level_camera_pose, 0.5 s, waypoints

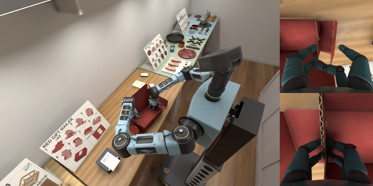R 62 1041 782, 0 100 1, -65 0 -76, 0, tips 20 -9 131, 19 4 126, -19 7 126, -19 -7 126. L -118 912 578, 0 100 1, -65 0 -76, 51, tips 18 38 131, 19 -30 130, -19 -30 132, -19 -19 109. Base. Camera 1059, -5 73 69, 100 7 0
R516760445500600501435500424000t500500500i500500500m500500500r500500500 L471728394500600501435500424051t500500500i500500500m500500500r500500500 B500500500

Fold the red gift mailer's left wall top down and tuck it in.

R516763445500600500435500424000t501509497i500488493m500487493r500514494 L461731384529589534441545432046t500494500i500499501m500499500r500499499
